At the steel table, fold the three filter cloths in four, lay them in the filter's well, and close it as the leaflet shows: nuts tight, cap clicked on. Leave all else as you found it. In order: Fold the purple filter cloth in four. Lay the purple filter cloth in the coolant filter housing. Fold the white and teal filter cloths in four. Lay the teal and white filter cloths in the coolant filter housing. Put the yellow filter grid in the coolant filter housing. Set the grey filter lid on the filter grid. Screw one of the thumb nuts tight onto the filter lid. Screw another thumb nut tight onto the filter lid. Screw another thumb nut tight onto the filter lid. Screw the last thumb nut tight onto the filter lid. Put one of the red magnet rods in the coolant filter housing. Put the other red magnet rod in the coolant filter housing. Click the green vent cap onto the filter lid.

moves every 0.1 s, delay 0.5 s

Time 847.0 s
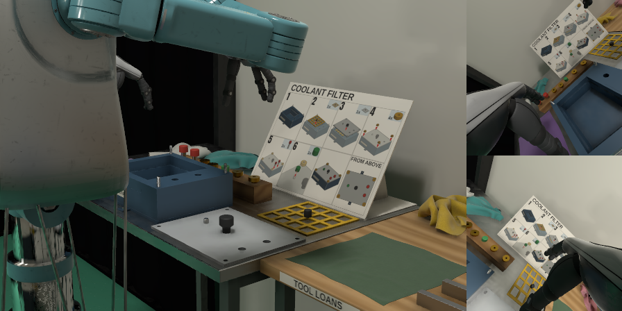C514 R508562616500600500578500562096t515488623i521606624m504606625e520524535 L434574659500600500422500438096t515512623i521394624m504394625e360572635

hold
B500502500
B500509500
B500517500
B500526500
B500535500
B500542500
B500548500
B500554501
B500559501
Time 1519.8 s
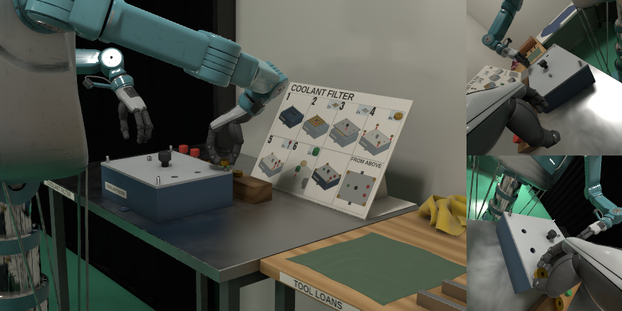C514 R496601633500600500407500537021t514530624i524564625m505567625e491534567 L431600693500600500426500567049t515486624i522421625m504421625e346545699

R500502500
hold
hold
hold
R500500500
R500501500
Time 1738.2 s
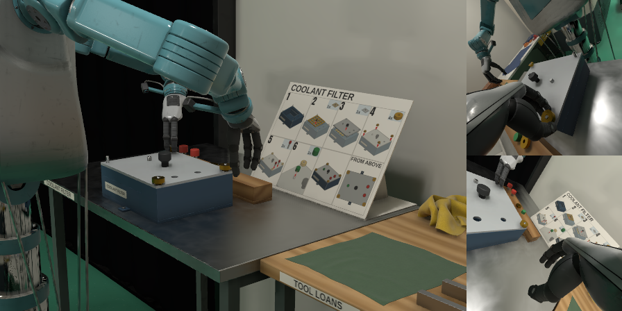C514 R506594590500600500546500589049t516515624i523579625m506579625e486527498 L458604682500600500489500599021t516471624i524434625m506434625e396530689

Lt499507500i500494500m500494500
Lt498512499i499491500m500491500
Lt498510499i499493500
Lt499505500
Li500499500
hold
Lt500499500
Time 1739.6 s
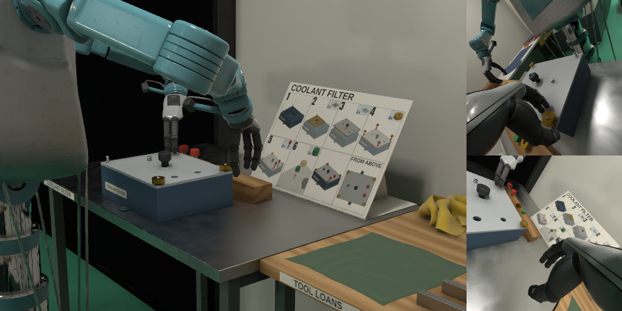C514 R506594590500600500546500589049t516515624i523579625m506579625e486527498 L458604682500600500489500599046t515484625i524423626m506423626e397530689

L500500500499469500500
L500500500500469500500
L500499500500470500500
L500499500500475499500
L500500500500481499500e507474501
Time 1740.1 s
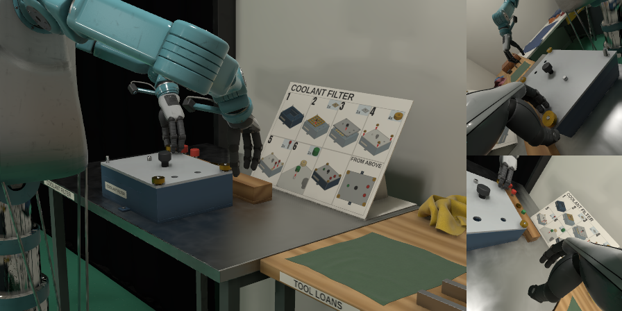C514 R506594590500600500546500589049t516515624i523579625m506579625e486528498 L458604682499600500452499588046t515484625i524423626m506423626e384528698

L500500500500483500500
L500500500500484501500e515474495
L499500499499486501500
L499500498499488500500
L500500500500488500500
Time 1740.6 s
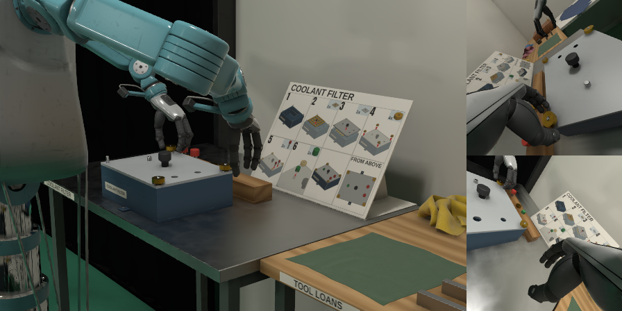C514 R506594590500600500546500589049t516515624i523579625m506579625e486528498 L458604682499600500413499549046t515484625i524423626m506423626e378518703

L501500501500487500500
L501500501500485500500
L500500501500479500500
L500500501500472500500
L501500501501469500500
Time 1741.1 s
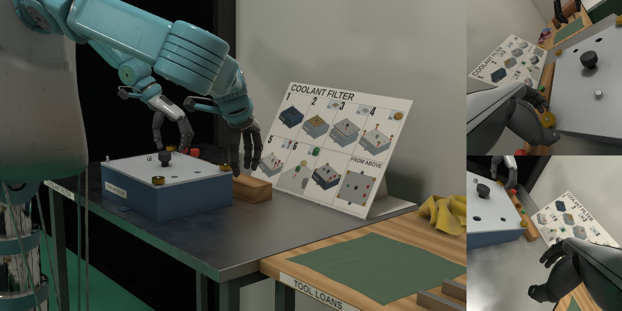C514 R507594589500600500546500589049t516515624i523579625m506579625e486528498 L458604682499600500403499523046t515484625i524423626m506423626e381510703

L501500500501468500500
L500500499500468500500
L500500499500468500500
L500500500501469500500e517511489
L500500500501469500500
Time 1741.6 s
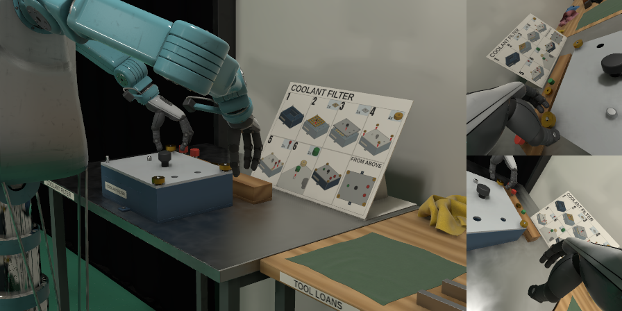C514 R506594590500600500546500589049t516515624i523579625m506579625e486528498 L458604682499600499401499486046t515484625i524423626m506423626e374522704

L500500500501468500500
L500501499500468500500e521510485
L500500500500469501500
L500500500500469501500
L500501499500469501500e522505482
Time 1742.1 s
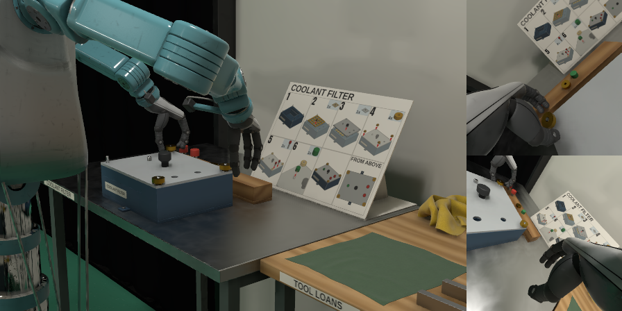C514 R506594590500600500546500589049t516515624i523579625m506579625e486528498 L458604682500600499426499433046t515484625i524423626m506423626e379531700

L500500500501469500500
L501499500501469500500
L500500500500468501500
L500501500500468501500
L500500500501469500500e518503479
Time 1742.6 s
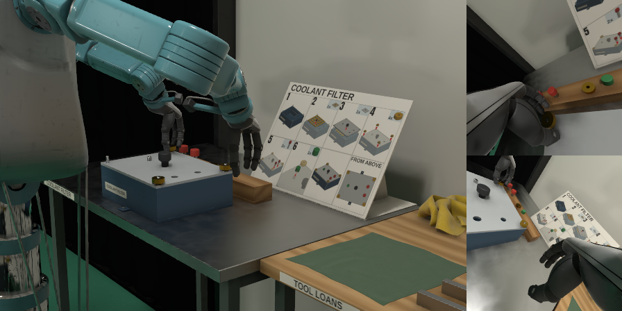C514 R506594590500600500546500589049t516515624i523579625m506579625e486528498 L458604682500600499475499403046t515484625i524423626m506423626e389536692

L500500499501469500500
L501500500500469500500
L500501500500469501500
L500500500500469501500
L500500499500469500500e519488480
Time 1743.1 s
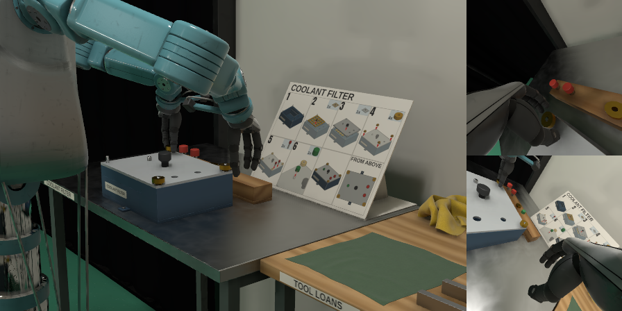C514 R506594590500600500546500589049t516515624i523579625m506579625e486528498 L458604682500600499533499406046t515484625i524423626m506423626e400540681

L500500500501472500500
L501499501501483500500e513488486
L501500500
hold
hold
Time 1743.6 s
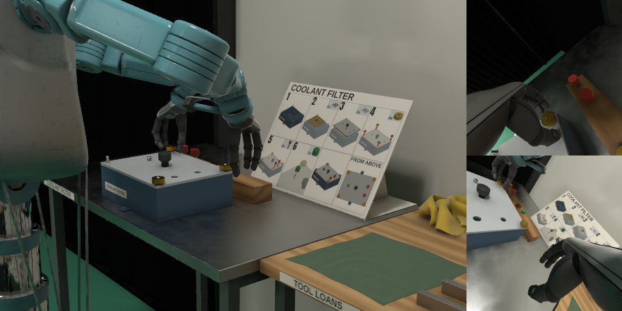C514 R506594590500600500546500589049t516515624i523579625m506579625e486528498 L458604682499600499580500440046t515484625i524423626m506423626e409540669

Lt500499500i500501500m500501500
Lt500494500i500507500m500507500
Lt500488500i500512500m500512500
Lt500488500i500513500m500513500
Lt500490500i500506500m500506500
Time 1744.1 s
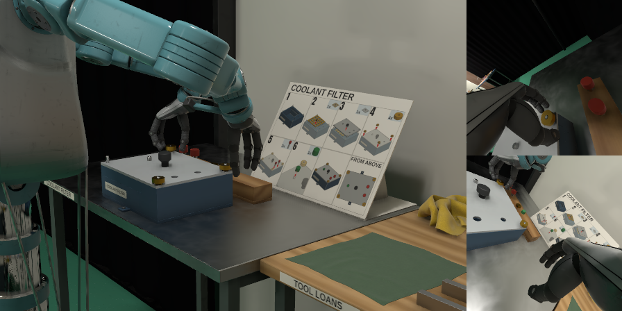C514 R506594590500600500546500589049t516515624i523579625m506579625e486528498 L458604682500600500593500463046t515484625i524423626m506423626e415535663

Lt500496500i500501500m500500499
Lt500496499i499504499m500505498
Lt501488496i499509497m500510496
Lt502481493i498514496m499514495
hold
Li498512497
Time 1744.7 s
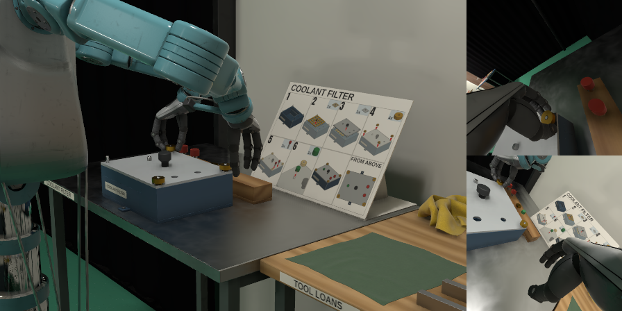C514 R506594590500600500546500589049t516515624i523579625m506579625e486528498 L458604682499600500593500463025t515473625i524433626m506433626e415535664

hold
L501500499
hold
L501500499500505500500
L501500499500512500500
L501500500500517499500t501483495m500511496
L501500500500519499500
L501500500499519500500e491499516
L501500499499520500500t500484495i498511497
